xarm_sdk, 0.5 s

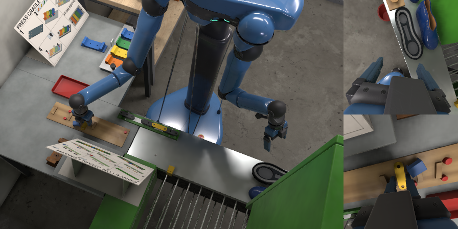R 527 -365 20, 0 -1 -100, 11 -99 1, 29. L 195 511 195, 13 35 -93, 93 -36 0, 94. Base. Camera 930 333 1589, -39 -20 -90, -51 86 4
right.set_servo_cartesian([526.9, -365.5, 20.0, 179.7, 0.0, 6.3])
right.set_gripper_position(258)
left.set_servo_cartesian([194.9, 511.3, 194.7, -179.7, -21.8, 68.7])
left.set_gripper_position(850)
base.move(0.0, 0.0, 0.0)

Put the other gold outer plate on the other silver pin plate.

right.set_servo_cartesian([527.1, -365.4, 23.8, 179.7, 0.0, 6.3])
right.set_gripper_position(0)
left.set_servo_cartesian([195.0, 511.2, 194.7, -179.7, -21.8, 68.7])
base.move(-0.1, 0.0, 0.0)
